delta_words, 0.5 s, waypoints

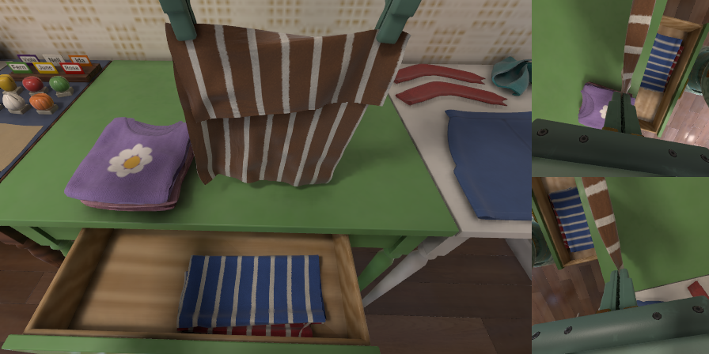R 132 99 293, -10 99 10, 1 -10 99, 2. L -86 96 292, 11 99 11, -1 11 -99, 2. Base. Head 0 50. Camera 1199, 0 77 64, 100 0 0

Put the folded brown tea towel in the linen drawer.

R down 8 near 41 tipnear 2 close 2 L left 1 down 37 near 40 tipnear 2 close 1 B500500500
